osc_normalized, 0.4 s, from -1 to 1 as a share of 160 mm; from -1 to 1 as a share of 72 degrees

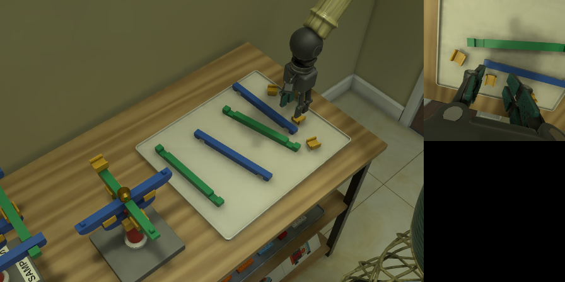R 527 -365 102, 0 1 -100, 86 -50 0, 46. Base. Camera 420 650 1147, 22 -59 -78, -94 -34 0

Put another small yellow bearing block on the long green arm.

[-0.103, -0.131, -0.156, -0.003, 0.001, 0.053, 0.17, 0.000, 0.000, 0.000]
